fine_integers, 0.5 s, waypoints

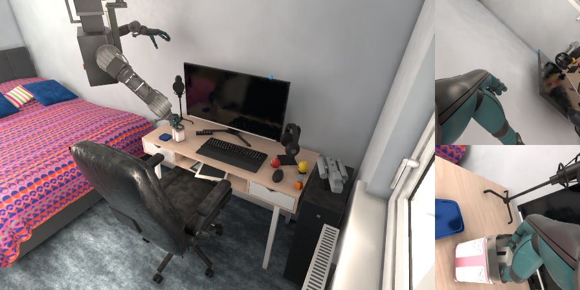R 411 -66 105, 44 -18 -88, 44 90 4, 20, tips 12 22 123, 15 71 125, 6 45 63, -10 43 55. L 441 320 605, 54 -13 -83, -64 57 -51, 96, tips 15 12 123, 21 -106 124, 4 -106 125, -13 -107 122. Base. Camera -10 -1678 1023, 35 76 -55, 91 -41 1
41067,-6613,10504,6075,25746,-1030,2031,1217,2239,12322,1463,7060,12455,628,4480,6285,-991,4279,5524,44068,32023,60493,-11717,23625,-5149,9600,1503,1200,12308,2110,-10568,12423,399,-10622,12529,-1255,-10689,12155,0,0,0

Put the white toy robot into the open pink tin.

40611,-6409,14504,6063,25721,-996,2944,1417,1639,12422,1451,7530,12557,629,4482,6278,-986,4197,5574,44015,32054,60502,-11731,23583,-5054,9600,1503,1195,12310,2112,-10563,12425,399,-10616,12531,-1257,-10691,12154,16,-29,0
